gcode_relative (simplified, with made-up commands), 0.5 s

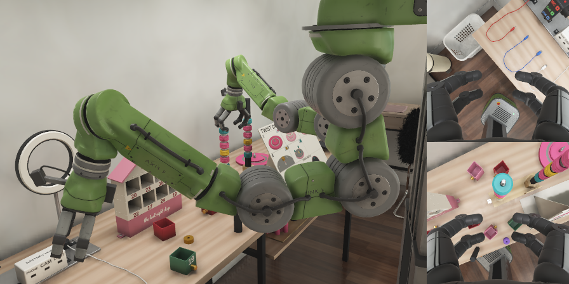R 541 -500 295, 19 -17 -97, -61 -79 1, 46, tips 18 -31 130, 18 31 131, -18 31 131, -18 -31 130. L 516 399 308, 29 19 -94, 54 -84 0, 52, tips 18 34 133, 18 -33 133, -18 -34 133, -18 34 133. Base. Camera 41 833 674, 38 -88 -29, -92 -39 -4

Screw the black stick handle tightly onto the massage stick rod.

T1 G91 G1 X-43.4 Y102.1 Z-66.1 A3.6 B5.4 C6.0 S45.7
T2 G91 G1 X0.1 Y0.5 Z-0.3 A0.0 B0.0 C0.0 S51.9
